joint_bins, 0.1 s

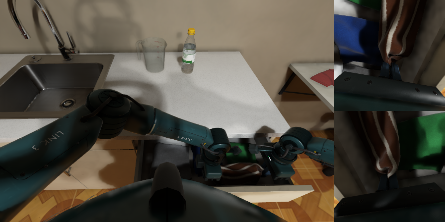R joints 30 69 -64 105 -114 68 -54, 332 -356 809, -7 3 -100, 100 1 -7, 4. L joints 72 -16 -118 68 -95 63 -2, 329 -143 808, -7 -1 -100, -100 1 7, 4. Torso joints 477. Base. Head 0 48. Camera 108 0 1404, 67 0 -74, 0 -100 0

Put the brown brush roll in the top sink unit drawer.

128 128 128 128 128 128 128 43 127 128 128 127 129 128 127 33 128 128 128 128 128 128
